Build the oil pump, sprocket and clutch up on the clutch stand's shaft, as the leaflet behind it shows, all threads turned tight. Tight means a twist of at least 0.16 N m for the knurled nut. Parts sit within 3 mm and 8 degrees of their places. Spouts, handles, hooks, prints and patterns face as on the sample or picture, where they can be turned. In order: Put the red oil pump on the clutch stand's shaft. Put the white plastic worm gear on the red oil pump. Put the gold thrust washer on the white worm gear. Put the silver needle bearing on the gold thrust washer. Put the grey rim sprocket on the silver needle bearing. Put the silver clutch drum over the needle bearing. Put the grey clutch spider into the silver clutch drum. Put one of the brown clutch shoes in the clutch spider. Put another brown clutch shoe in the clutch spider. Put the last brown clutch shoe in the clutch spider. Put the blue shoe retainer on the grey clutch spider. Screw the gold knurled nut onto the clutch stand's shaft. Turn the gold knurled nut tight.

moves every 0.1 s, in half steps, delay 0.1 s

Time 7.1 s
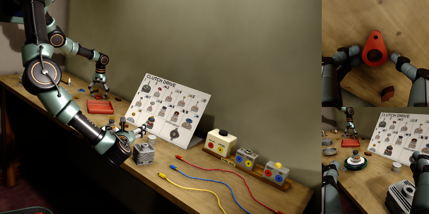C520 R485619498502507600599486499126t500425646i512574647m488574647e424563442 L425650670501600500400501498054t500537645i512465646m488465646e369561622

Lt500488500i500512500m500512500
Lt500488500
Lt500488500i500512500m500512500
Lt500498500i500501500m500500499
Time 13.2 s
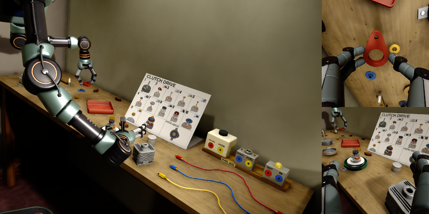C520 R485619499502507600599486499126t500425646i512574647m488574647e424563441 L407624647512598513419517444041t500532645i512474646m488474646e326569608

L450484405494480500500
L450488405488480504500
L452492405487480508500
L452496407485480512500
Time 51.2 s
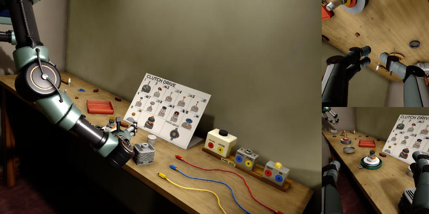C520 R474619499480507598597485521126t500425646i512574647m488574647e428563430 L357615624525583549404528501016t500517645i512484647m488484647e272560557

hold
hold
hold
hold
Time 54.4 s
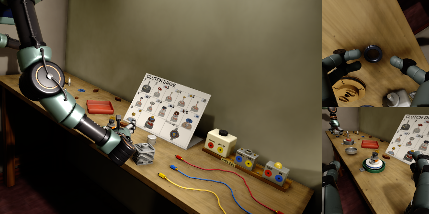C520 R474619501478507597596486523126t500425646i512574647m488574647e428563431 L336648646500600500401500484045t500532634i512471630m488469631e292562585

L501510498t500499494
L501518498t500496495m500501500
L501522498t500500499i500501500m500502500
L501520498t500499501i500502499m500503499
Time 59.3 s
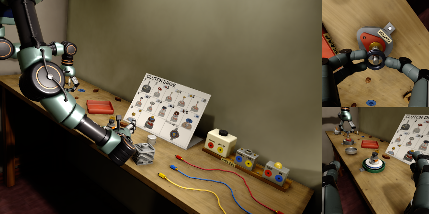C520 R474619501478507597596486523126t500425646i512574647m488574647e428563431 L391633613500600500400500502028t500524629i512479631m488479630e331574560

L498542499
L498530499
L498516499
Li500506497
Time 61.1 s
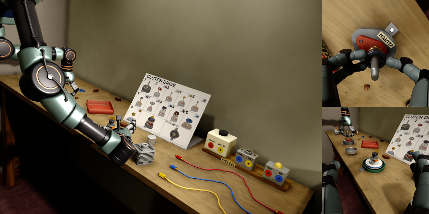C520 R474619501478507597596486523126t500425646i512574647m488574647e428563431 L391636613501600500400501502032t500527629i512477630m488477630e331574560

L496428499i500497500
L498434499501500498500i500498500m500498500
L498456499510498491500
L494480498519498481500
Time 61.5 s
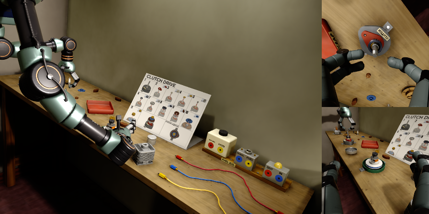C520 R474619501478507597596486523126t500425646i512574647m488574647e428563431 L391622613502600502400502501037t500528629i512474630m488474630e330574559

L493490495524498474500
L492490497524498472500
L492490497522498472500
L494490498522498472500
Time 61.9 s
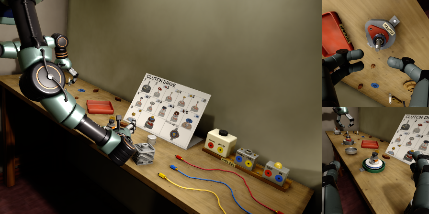C520 R474619501478507597596486523126t500425646i512574647m488574647e428563431 L390620613520596518402520502038t500528630i512474630m488474630e318575549

L496490499524498472500
L496488499524498474500
L494480498519500477500
L494476500514500484500
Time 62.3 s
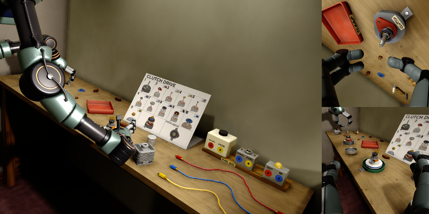C520 R474619501478507597596486523126t500425646i512574647m488574647e428563431 L390617613537587534407537505038t500528630i512474630m488474630e308574540

L496484501508500490500
hold
hold
hold
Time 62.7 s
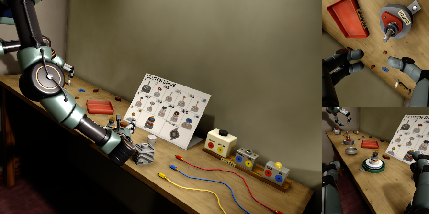C520 R474619501478507597596486523126t500425646i512574647m488574647e428563431 L390615613542582538410543507038t500528630i512474630m488474630e306574538

B500499499
B496493490
B489481473
B481469455
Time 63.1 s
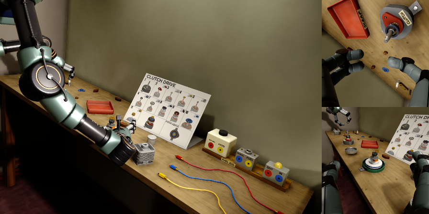C520 R475619498480507598597486521126t500425646i512574647m488574647e427563424 L392615611543583536410543509038t500528630i512474630m488474630e308574536

B476462443
B473459439
B475462443
B481471457
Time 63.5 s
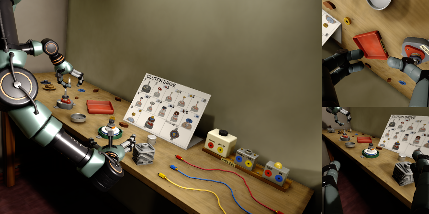C520 R477619455496507600599486505126t500425646i512574647m488574647e416563392 L414614581548582530413543524038t500528630i512474630m488474630e318574522

B489483473
hold
hold
hold
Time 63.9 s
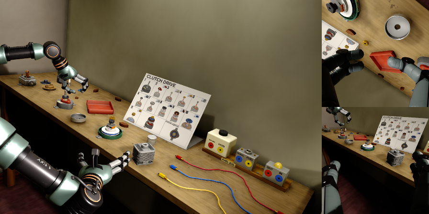C520 R474619440503507600599485498126t500425646i512574647m488574647e412563384 L420614569550582526415543529038t500528630i512474630m488474630e320574519

L503498499
hold
hold
hold
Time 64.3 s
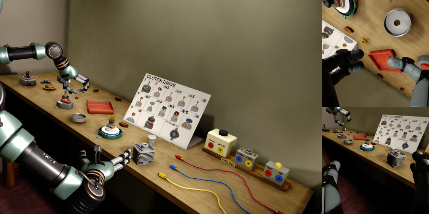C520 R475619441503507600599486498126t500425646i512574647m488574647e412563384 L421615571550583526414543529038t500528630i512474630m488474630e321574519

hold
hold
hold
hold
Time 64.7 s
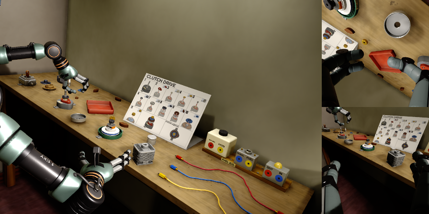C520 R475619441503507600599486498126t500425646i512574647m488574647e413563384 L420615571550583526414543529038t500528630i512474630m488474630e321574519

Lt500504505i500495505m500495505
Lt500517514i500481514m500482514
Lt500534516i500465516m500465516
Lt500539510i500461510m500461510
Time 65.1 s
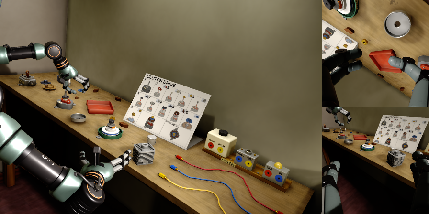C520 R475619441503507600599486498126t500425646i512574647m488574647e413563384 L421615570550582526414543529060t500539639i512462640m488462640e321574519

Lt500527504i500475504m500475504
Lt500516499i500487500m500486500
Lt500506499i500494499m500494499
hold
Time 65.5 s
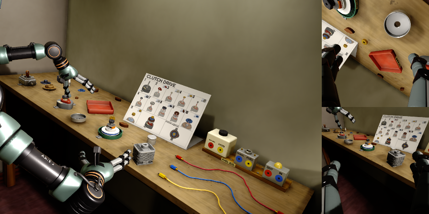C520 R475619441503507600599486498126t500425646i512574647m488574647e413563384 L421615570550583526414543529126t500574646i512428647m488427647e321574519

L498500499499500502500t500497500i500502500m500502500
L497508501494500513500t500488500i500512500m500511500
L499520504486498523500m500512500
L501532504483498530500t500490499i500510499m500510499
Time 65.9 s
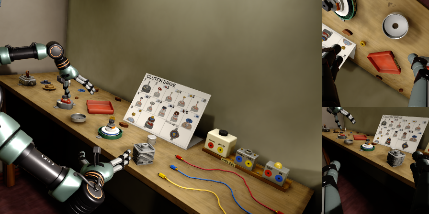C520 R475619441503507600599486498126t500425646i512574647m488574647e413563384 L420617570543588522411537527111t500565646i512437647m488436647e325575521

L502542505482498534500t500493499i500510499m500510499
L502550505482496534500t500494500i500511500m500511500
L501556504483496532500t500495500i500505500m500505500
L499556504483498532500t500494500i500506500m500505500
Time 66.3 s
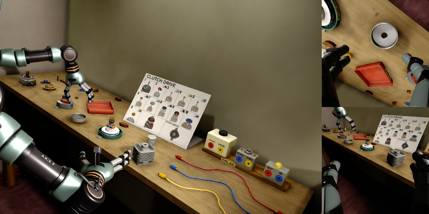C520 R475619441503507600599486498126t500425646i512574647m488574647e413563384 L421628571520597511404517521093t500557646i512448647m488447647e339575528

L498554506483498530500t500493500m500504500
L500550506485498525500t500501500i500504500
L499542504490498518500t500501500i500501500
L497524501t500498500
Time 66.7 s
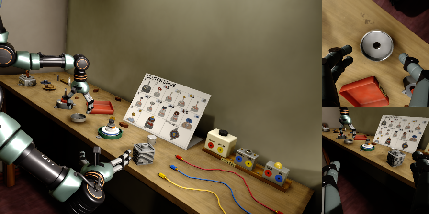C520 R475619441503507600599486498126t500425646i512574647m488574647e412563384 L421639572501600500402501519086t500554646i512451646m488451647e350574535

L497508501499500502500t500497500i500502500m500502500
Lt500497500i500500501m500501500
Lt500497500i500502500m500502500
Lt500498500i500499500m500499500
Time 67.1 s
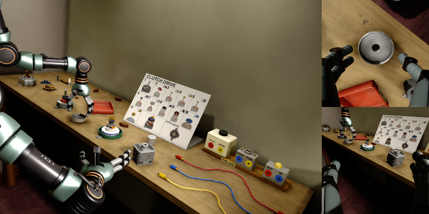C520 R475619441503507600599486498126t500425646i512574647m488574647e412563384 L421640572500600500402500519082t500551646i512452647m488452647e350574535

L496506499
L495512496i500499500m500499500
L493520495
L495526496
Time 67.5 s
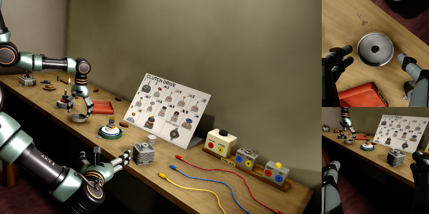C520 R475619441503507600599486498126t500425646i512574647m488574647e413563384 L420643571500600500402500519081t500550646i512451647m488451647e350574535

L498524499
L500518500
L497510501
hold
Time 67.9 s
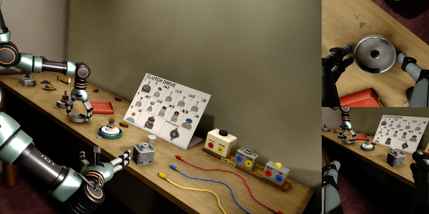C520 R475619441503507600599486498126t500425646i512574647m488574647e412563384 L420647571500600500402500519081t500550646i512451647m488451647e351573535

hold
hold
Lt500493500i500507500m500508500
Lt500488500i500512500m500512500
Li500512500m500512500
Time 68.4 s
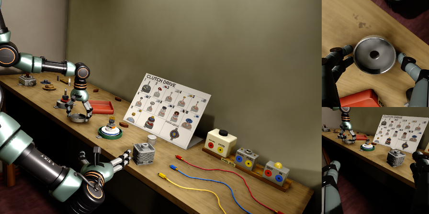C520 R475619441503507600599486498126t500425646i512574647m488574647e412563384 L420647571501600500402500519071t500545646i512456647m488456647e350574535

Lt500504500i500501500m500501500
Lt500499500i500501500m500502500
Lt500494499i500504499m500505499
Lt500489499i500506499m500507499
hold
L498494499t500488499i500509500m500510500
L498486499
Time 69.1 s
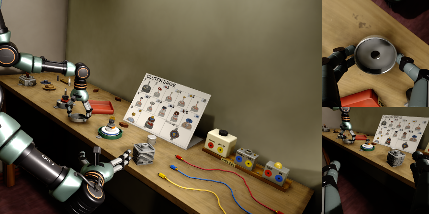C520 R475619441503507600599486498126t500425646i512574647m488574647e412563384 L420647571500600500402500519069t500544646i512458646m488458646e350574535

L499474502i500510499m500511499
L497458501t500488499i500509499
L493438508501500498500
L482424521504500495500
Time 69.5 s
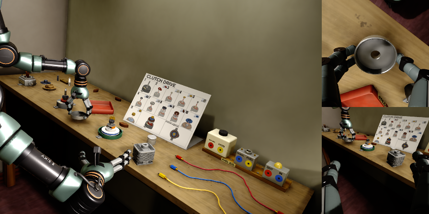C520 R475619441503507600599486498126t500425646i512574647m488574647e412563384 L420641571501600500402501519069t500544646i512459647m488458647e349574534

L470422538505500493500
L455430556505500493500
L448444571506500496500
L444458578505500498500
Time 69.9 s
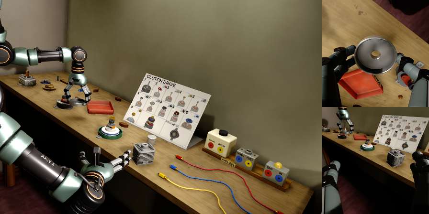C520 R475619441503507600599486498126t500425646i512574647m488574647e412563384 L413626581505600504402505519069t500544646i512459647m488458647e338573544

L443468580
L442476582499500502500
L442480583498500506500
L442488582495500507500
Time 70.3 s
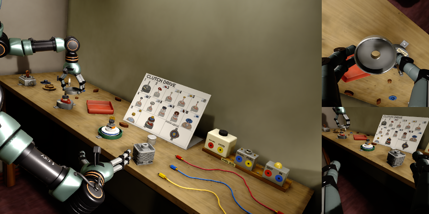C520 R475619441503507600599486498126t500425646i512574647m488574647e413563384 L401620598505600505402504519069t500544646i512459647m488458647e326566562

L447492575494500506500
L456498561494500506500
L471500541
L485498518
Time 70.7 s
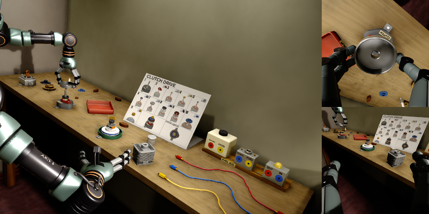C520 R475619441503507600599486498126t500425646i512574647m488574647e413563384 L391619612500600501402500519069t500544646i512459647m488458647e322559573

L496496501500500500500
hold
hold
L498498499
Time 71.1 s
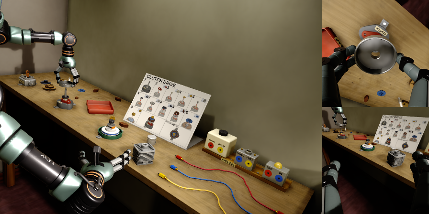C520 R475619441503507600599486498126t500425646i512574647m488574647e412563384 L391619613500600500402500519069t500544646i512459647m488458647e321559573

hold
L498500499
hold
L497498497
hold
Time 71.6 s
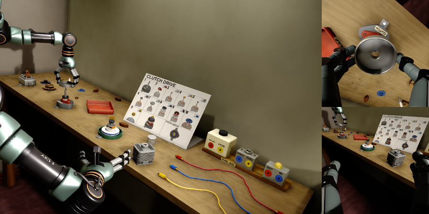C520 R475619441503507600599486498126t500425646i512574647m488574647e412563384 L391619614500600500402500519069t500544646i512459647m488458647e322559573

hold
L499496497
L499500496
L500516494
L499534496
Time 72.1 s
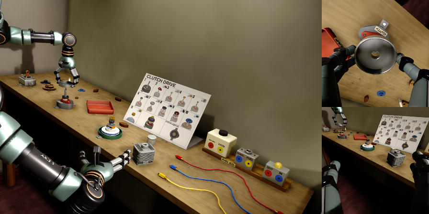C520 R475619441503507600599486498126t500425646i512574647m488574647e413563384 L391620613500600501402500519069t500544646i512459647m488458647e322559572

L501542498
L500540500
L498530499
L496516499
